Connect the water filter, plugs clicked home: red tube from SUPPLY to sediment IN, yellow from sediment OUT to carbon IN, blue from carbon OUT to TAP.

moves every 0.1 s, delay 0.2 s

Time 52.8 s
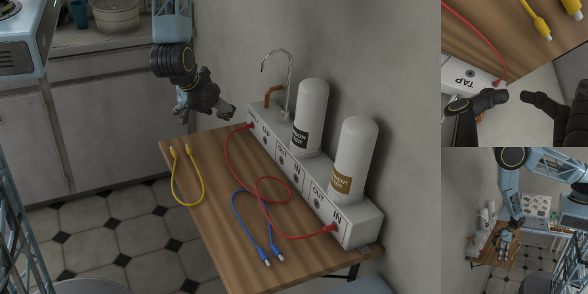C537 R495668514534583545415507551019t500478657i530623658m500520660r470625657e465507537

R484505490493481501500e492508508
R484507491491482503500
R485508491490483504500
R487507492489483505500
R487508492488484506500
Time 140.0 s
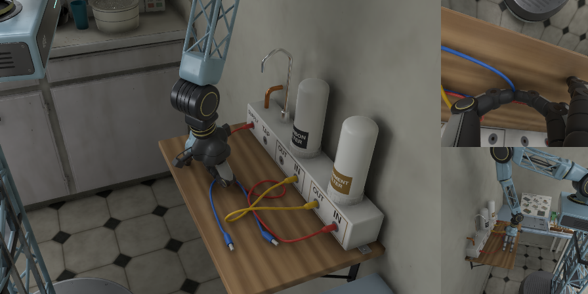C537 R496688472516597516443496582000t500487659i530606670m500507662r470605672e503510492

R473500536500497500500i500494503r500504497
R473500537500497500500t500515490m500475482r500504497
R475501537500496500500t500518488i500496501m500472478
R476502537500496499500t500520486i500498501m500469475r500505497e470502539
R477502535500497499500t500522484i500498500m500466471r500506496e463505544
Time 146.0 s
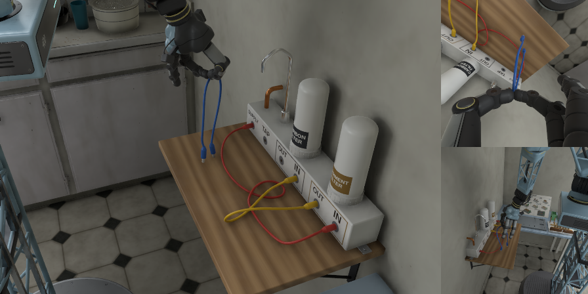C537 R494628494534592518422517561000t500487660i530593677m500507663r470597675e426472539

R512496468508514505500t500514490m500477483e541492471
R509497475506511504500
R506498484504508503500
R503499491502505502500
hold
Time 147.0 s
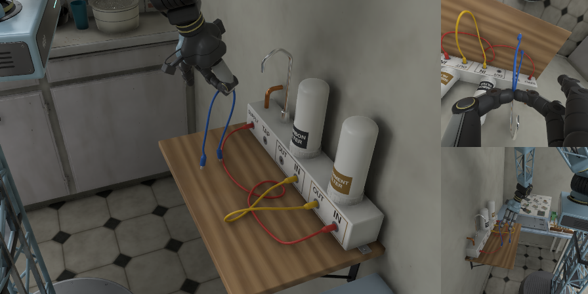C537 R500626478532592522442501581000t500487660i530594676m500507663r470594677e451466523

hold
hold
hold
hold
hold
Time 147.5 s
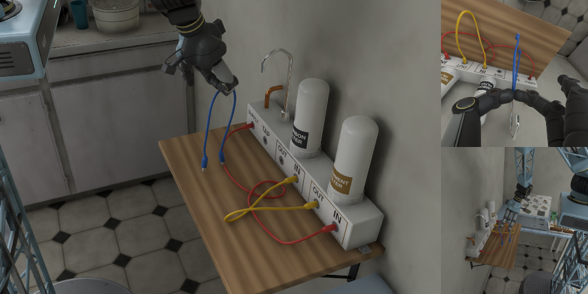C537 R500626478532592522442501581000t500487660i530594676m500507663r470594677e451466523

hold
hold
hold
hold
hold
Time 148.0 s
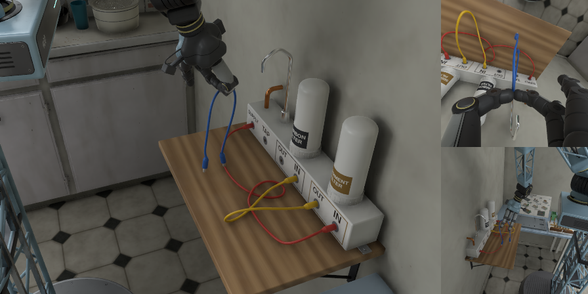C537 R500626478532592522442501581000t500487660i530594676m500507663r470594677e451466523

hold
hold
hold
hold
R497502501501497500500
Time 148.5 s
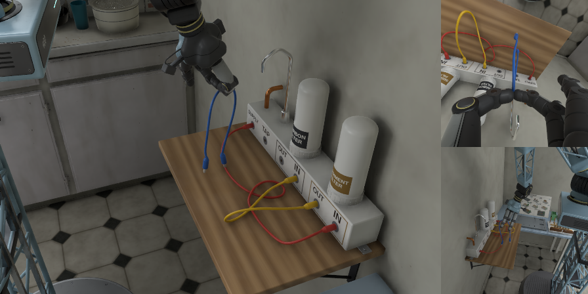C537 R500626478532592522442501581000t500487660i530594676m500507663r470594677e451466523

R494505503501493501500
R490509504501488501500
R487511505501485502500t500516489m500475481e512516505
R485514507501485502500t500514490m500477483e511520508
R486517510501487502500t500517488m500473479e509522511
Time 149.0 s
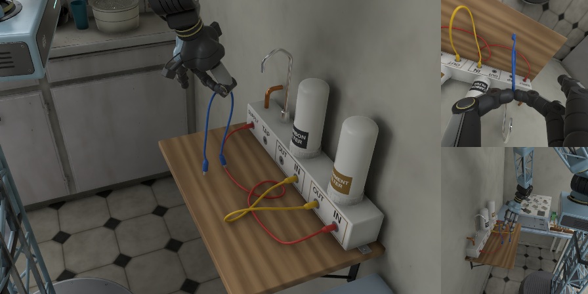C537 R497628480528592527433499574000t500487660i530594676m500507663r470594677e453469523

R485524516500489501500t500519486m500470476r500501500e503526516
R483530521499490501500t500516488i500498501m500474480r500498501e498530522
R481533525499491501500t500514490m500477483r500499500e492532527
R481533526499491501500i500499500e490532526
R480533525498492502500i500501499e486531525
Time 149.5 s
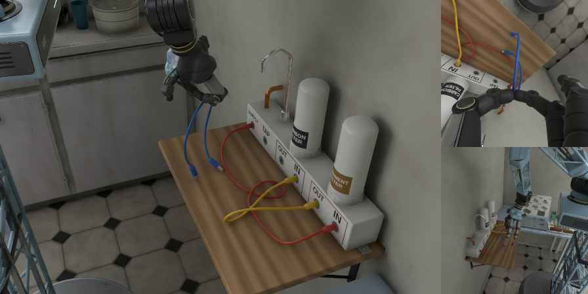C537 R489640487519593532419497558000t500487660i530593677m500507663r470594677e455481531

R480533524498493502500r500501500e484529524
R480532525498493501500e482528523
R479533525498494501500t500517488m500473479r500501500e481528522
R480532525498494501500t500519486i500501500m500470476e480526520
R480533524497494501500t500521484m500467472e478527519
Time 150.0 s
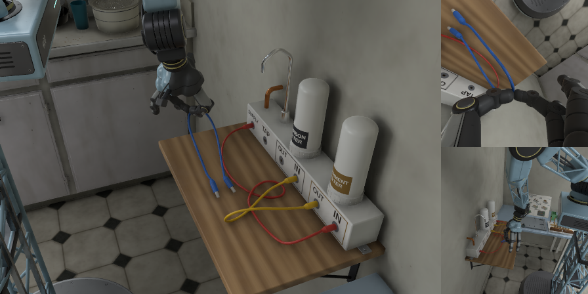C537 R479656499513594530412497547000t500487660i530594676m500507663r470594677e448496543

R482533522497494501500t500523482m500464468e480526517
R484533519497495502500t500525480m500461464e484528514
R488533514497496502500t500526479m500460462
R491533511497496501500
R494532506497496501500e494529508
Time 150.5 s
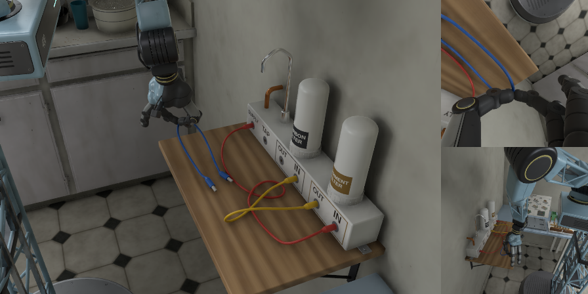C537 R469673510508596527408496539000t500487660i530595676m500507663r470594677e438510552

R496532504497496501500
R498528502497497501500
R499523502498498501500t500524481i500499500m500463466
R499513501t500526478m500460461
R500506500t500524481i500498501m500463466r500498501
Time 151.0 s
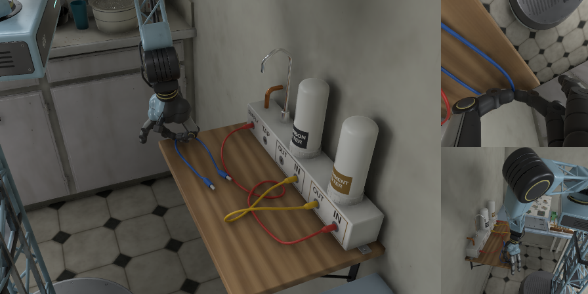C537 R467689513504597522406497533000t500487660i530595676m500507663r470594677e436524556

Rt500521484i500495502m500467472r500495502e497504502
Rt500518487i500493503m500471477r500494502
Ri500497501m500472478r500497501
Rt500520485i500502499m500468474r500501499
Rt500522483i500504498m500465470r500504498
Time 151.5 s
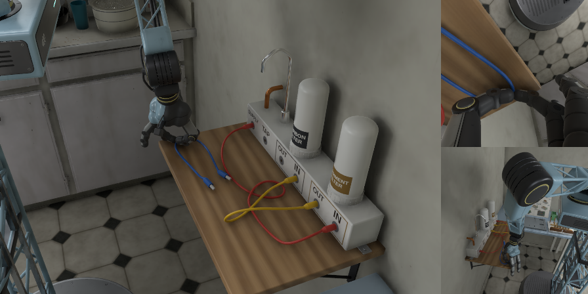C537 R467691513504598522406496533000t500487660i530589678m500507663r470589678e436526556

Rt500520485i500507497m500469473r500507497
Rt500509492i500517492m500485486r500517492
Rt500495497i500522488m500505495r500522488
Rt500490499i500523486m500513498r500525484
R500500499500499500500t500489500i500518487m500514499r500518487
Rt500492501i500512490m500511501r500512491
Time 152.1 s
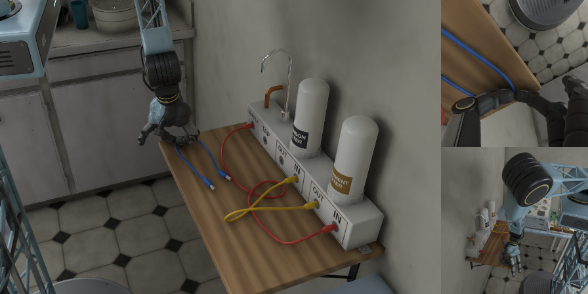C537 R467691513504598522406496533000t500487658i530605671m500508661r470605671e436527556

R500500500t500494500m500504500
Rt500497500
hold
Rt500499501m500499500
R500493499499500500500
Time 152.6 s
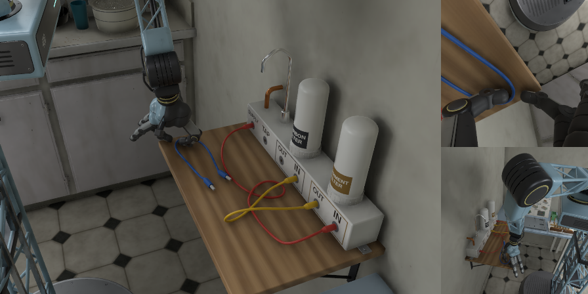C537 R467691513504598522405496532021t500476657i530624657m500521660r470625657e436527556

R500482499498498501500t500500501
R500470499496495500500t500501500e491466498
R502462497495493498500t500502500e482462499
R505464495494492493500
R509472491493492487500
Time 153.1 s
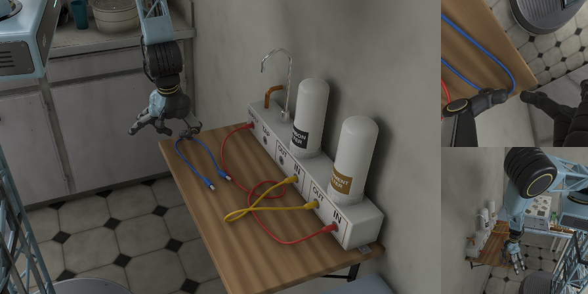C537 R467683512503598518404497528021t500476658i530624657m500520660r470625657e435520555

R511480489493491484500e439507517
R511483488493491482500
R511483488493491481500
R512484487493492481500
R513484487493491482500
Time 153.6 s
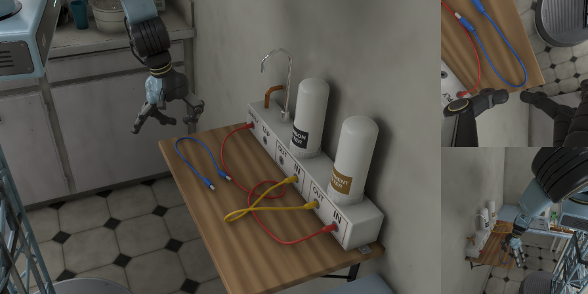C537 R472671507523597509403522512019t500477658i530624657m500520660r470625657e412515560

R514486485492490483500e435543504
R516489483489489486500e445543501
R518493481487488490500
R520499480485488495500
R520505478484489501500
